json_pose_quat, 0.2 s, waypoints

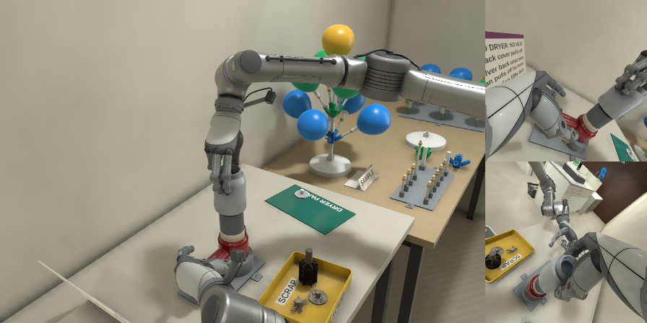R 691 58 256, 0 0 -100, -32 95 0, 67, tips 12 9 134, 26 92 135, 7 93 135, -11 47 60. L 646 187 152, 32 -88 -34, -94 -34 0, 55, tips 11 -2 134, 16 -100 135, 6 -47 80, -11 -44 71. Base. Camera 158 702 735, 54 -70 -46, -80 -59 -4
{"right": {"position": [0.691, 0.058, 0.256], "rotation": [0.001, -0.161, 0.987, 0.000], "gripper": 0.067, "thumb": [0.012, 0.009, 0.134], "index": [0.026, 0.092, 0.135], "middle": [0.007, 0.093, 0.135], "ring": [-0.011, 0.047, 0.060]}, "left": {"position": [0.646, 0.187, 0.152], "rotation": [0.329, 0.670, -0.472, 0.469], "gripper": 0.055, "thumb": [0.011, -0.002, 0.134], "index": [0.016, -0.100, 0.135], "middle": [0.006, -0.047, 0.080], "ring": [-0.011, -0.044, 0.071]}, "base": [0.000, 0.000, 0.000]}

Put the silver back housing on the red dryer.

{"right": {"position": [0.691, 0.058, 0.226], "gripper": 0.053, "thumb": [0.013, 0.031, 0.132], "index": [0.025, 0.081, 0.134], "middle": [0.007, 0.081, 0.133], "ring": [-0.011, 0.046, 0.061]}, "left": {"rotation": [0.327, 0.671, -0.473, 0.467], "middle": [0.006, -0.047, 0.079]}}
